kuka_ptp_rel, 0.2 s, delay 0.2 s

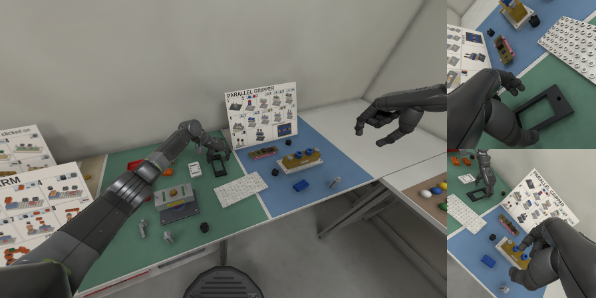R joints 88 86 -58 112 105 -81 -4, 372 -364 1214, 0 0 -100, 83 56 0, 18, tips 15 24 124, 15 70 125, 6 43 74, -10 41 66, -22 39 59. L joints 56 9 -46 51 69 -69 -52, 578 25 891, 0 0 -100, -26 96 0, 70, tips 15 -4 124, 24 -90 126, 6 -89 125, -10 -40 66, -21 -39 60. Torso joints 374. Base. Head 0 45. Camera 74 -2 1468, 71 0 -71, 0 -100 0

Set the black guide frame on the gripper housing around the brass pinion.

R: GRIP(18.0)
L: PTP_REL {A1 -0.33, A2 -0.38, A3 0.11, A4 -1.39, A5 0.09, A6 0.76, A7 -1.26}
L: GRIP(49.3)
L: SET_thumb({thumb_x 0.0, thumb_y -10.2, thumb_z 0.0})
L: SET_index({index_x 0.0, index_y 9.4, index_z 0.0})
L: SET_middle({middle_x 0.0, middle_y 9.6, middle_z 0.0})
